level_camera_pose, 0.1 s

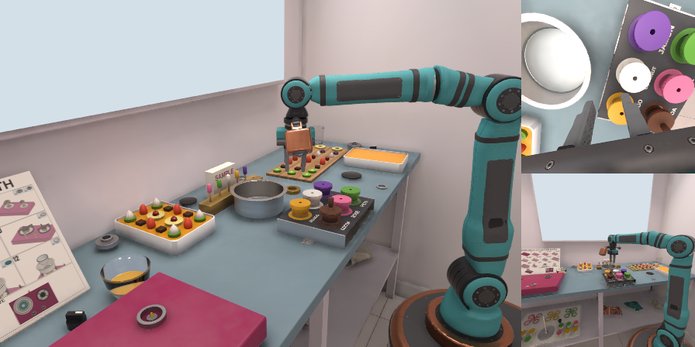R 97 356 1053, 0 100 -1, 100 0 -7, 37. Base. Camera 524, -1 33 94, 100 2 0
R524589513500600499600500493037 B500500500

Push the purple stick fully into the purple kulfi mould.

R514589528500600500600500507037
